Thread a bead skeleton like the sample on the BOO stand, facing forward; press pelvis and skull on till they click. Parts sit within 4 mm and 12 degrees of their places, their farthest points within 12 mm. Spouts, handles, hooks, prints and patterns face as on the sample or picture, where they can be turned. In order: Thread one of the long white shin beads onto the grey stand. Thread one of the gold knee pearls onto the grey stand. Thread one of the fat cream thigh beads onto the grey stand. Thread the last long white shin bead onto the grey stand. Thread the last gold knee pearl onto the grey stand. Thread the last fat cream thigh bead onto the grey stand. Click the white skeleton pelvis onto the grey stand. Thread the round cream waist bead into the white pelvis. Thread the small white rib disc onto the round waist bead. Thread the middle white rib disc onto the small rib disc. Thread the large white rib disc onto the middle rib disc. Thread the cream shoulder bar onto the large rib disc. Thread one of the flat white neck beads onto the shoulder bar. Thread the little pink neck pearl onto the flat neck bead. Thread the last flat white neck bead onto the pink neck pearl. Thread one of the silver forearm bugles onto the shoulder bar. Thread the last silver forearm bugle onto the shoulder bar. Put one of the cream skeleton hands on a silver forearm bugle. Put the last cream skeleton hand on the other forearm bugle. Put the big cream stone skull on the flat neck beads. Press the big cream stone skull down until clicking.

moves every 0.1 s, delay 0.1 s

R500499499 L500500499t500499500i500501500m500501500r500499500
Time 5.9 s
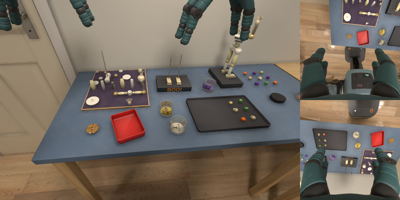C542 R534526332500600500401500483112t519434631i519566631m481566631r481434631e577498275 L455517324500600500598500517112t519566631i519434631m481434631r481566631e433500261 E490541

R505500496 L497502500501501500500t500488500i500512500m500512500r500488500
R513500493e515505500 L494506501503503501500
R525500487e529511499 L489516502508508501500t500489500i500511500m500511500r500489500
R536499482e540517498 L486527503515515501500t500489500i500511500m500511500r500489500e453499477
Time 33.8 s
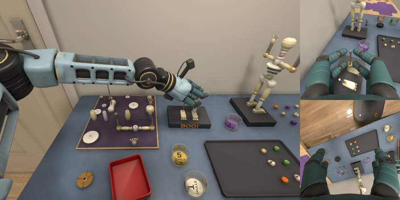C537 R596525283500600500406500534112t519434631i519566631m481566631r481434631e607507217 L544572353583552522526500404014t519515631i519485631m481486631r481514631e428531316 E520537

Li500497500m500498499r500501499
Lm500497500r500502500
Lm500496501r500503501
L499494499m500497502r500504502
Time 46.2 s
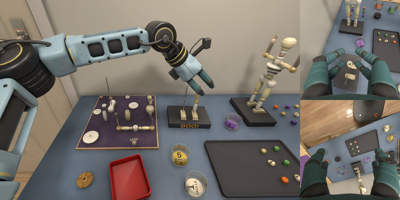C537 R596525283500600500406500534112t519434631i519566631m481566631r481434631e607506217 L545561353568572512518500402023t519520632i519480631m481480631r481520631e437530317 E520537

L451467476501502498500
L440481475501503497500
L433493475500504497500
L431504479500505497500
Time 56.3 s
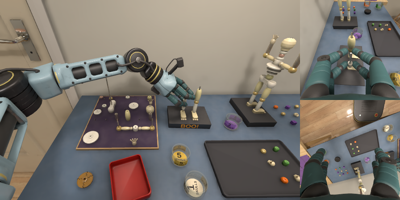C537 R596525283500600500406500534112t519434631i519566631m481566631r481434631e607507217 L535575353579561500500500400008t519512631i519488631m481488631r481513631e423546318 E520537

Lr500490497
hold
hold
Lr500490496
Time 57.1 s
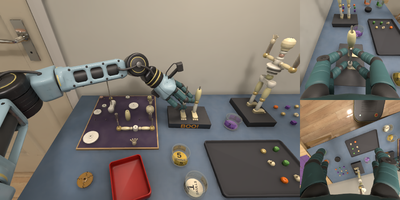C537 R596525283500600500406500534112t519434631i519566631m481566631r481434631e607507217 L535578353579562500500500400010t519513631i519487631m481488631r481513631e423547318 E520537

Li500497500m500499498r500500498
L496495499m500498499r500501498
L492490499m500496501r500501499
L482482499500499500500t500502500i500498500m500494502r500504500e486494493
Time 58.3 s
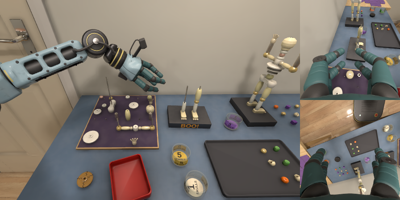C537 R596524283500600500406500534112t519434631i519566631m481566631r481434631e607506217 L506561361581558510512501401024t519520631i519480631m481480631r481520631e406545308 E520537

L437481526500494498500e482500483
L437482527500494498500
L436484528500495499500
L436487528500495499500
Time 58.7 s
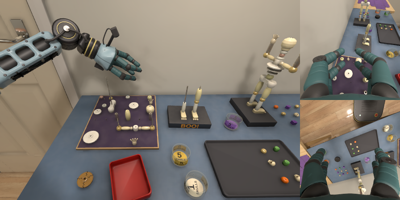C537 R596524283500600500406500534112t519434631i519566631m481566631r481434631e607507217 L486555370581556515518500402024t519520631i519480631m481480631r481520631e399546302 E520537

L436492529
L442505527500497500500
L452523522500498500500
L466542516
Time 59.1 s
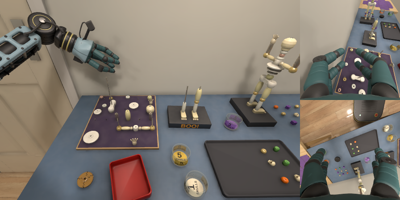C537 R596525283500600500406500534112t519434631i519566631m481566631r481434631e607507217 L469553378581556518522500402024t519520631i519480631m481480631r481520631e397547300 E520537

L480557509
L491562504
L497561500
L499552499
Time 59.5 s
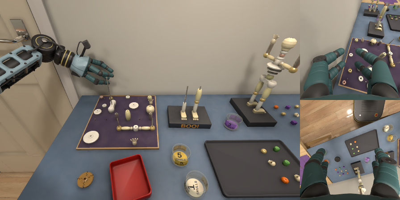C537 R596525283500600500406500534112t519434631i519566631m481566631r481434631e607507217 L460568382581555519523500403024t519520631i519480631m481480631r481520631e396551299 E520537

L500541498
L500528499
hold
hold
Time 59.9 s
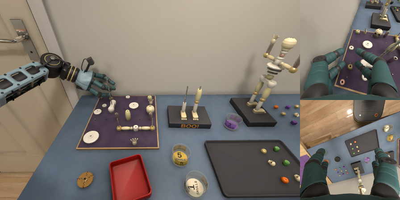C537 R596525283500600500406500534112t519434631i519566631m481566631r481434631e607507217 L460584382581556519523500403024t519520631i519480631m481480631r481520631e395554298 E520537

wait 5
L501499499
hold
hold
L502506498
L502513498
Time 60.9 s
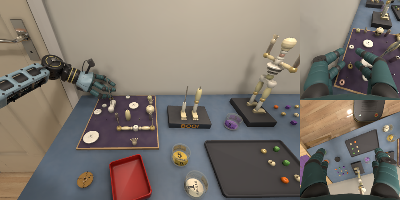C537 R596525283500600500406500534112t519434631i519566631m481566631r481434631e607507217 L460584382581556519523500403024t519520631i519480631m481480631r481520631e395555298 E520537

L502516498
L501514499
L500509499
hold
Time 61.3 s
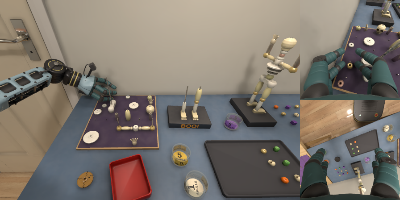C537 R596525283500600500406500534112t519434631i519566631m481566631r481434631e607507217 L460589382581556519523500403024t519520631i519480631m481480631r481520631e395556298 E520537

L500501499
Lt500495500i500505500m500505500r500495500
hold
Lt500495500i500505500r500495500
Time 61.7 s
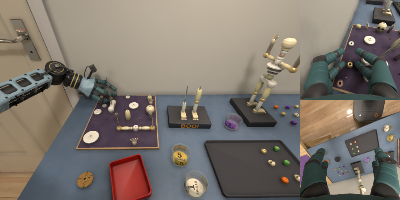C537 R596525283500600500406500534112t519434631i519566631m481566631r481434631e607507217 L460590382581556519523500403024t519520631i519480631m481480631r481520631e395556298 E520537

L500500499t500498499i500503499m500503499r500497499
Lt500496499i500507498m500506498r500493498
Lt500496499m500506498
Lm500506498
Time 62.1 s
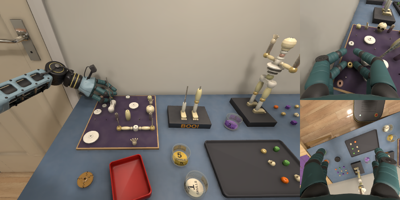C537 R596525283500600500406500534112t519434631i519566631m481566631r481434631e607507217 L460590382581556519523500403012t519514631i519486630m481485631r481515631e395556298 E520537

hold
Lt500502501i500496502m500501501r500499501
hold
hold
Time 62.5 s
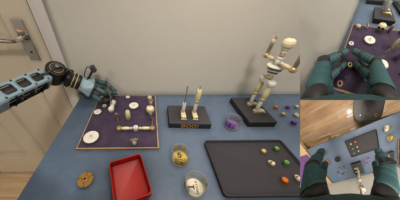C537 R596525283500600500406500534112t519434631i519566631m481566631r481434631e607507217 L460590382581556519523500403005t519511630i519490630m481485631r481514631e395556298 E520537

Lm500502500
hold
Lm500503499r500498499
L501498499
Re500500501 L501493499e500495500
L501484499m500503499
L500470499m500504499r500497499
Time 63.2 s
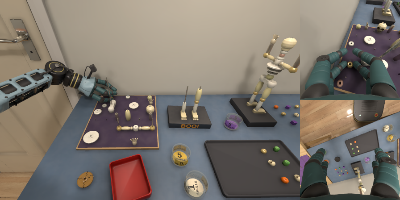C537 R596525283500600500406500534112t519434631i519566631m481566631r481434631e607507217 L460589382581556519523500403011t519513631i519486631m481485632r481515632e395556298 E520537

L500457499
L500445499
L502435498
L506431496r500496498
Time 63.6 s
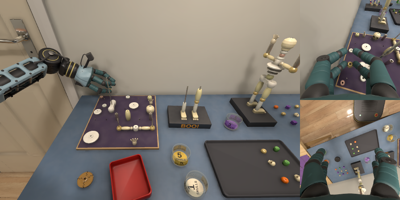C537 R596525283500600500406500534112t519434631i519566631m481566631r481434631e607507217 L460576382581556519523500403011t519513631i519486631m481486632r481515632e395553298 E520537

L514430493
L526437489501501500500m500504498
L539446484e511483510
L551459480500502500500r500496499e511483508
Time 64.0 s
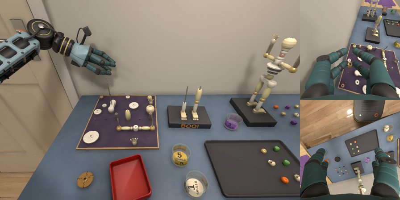C537 R596525283500600500406500534112t519434631i519566631m481566631r481434631e607507217 L465555380581556519523500403011t519513631i519486631m481486631r481514631e397548300 E520537

L559470476500503500500m500505498
L563482475500504500500
L566491474500505500500r500495499
L567498473500505499500
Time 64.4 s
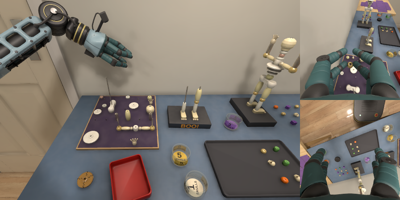C537 R596525283500600500406500534112t519434631i519566631m481566631r481434631e607507217 L484546373581556517520500402011t519513631i519486631m481486631r481515631e401543303 E520537

L567502473500505499500
L567505473500505499500
L567506473500505499500m500505499r500494498e525491516
L567507473500504499500
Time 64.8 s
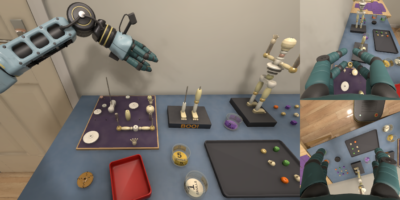C537 R596525283500600500406500534112t519434631i519566631m481566631r481434631e607507217 L505547365582556512514500401011t519513631i519486631m481486631r481515632e407542308 E520537

L565507474501504499500
L561508475
L554509478500502500500
L541511483500502500500
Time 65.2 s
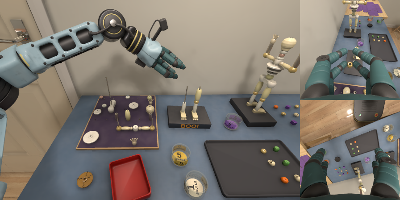C537 R596525283500600500406500534112t519434631i519566631m481566631r481434631e607507217 L525549357582556509510501401011t519513631i519486631m481486631r481514631e416538313 E520537

L528513488
L515510493r500494497
L507506497500500499500
Lm500506498
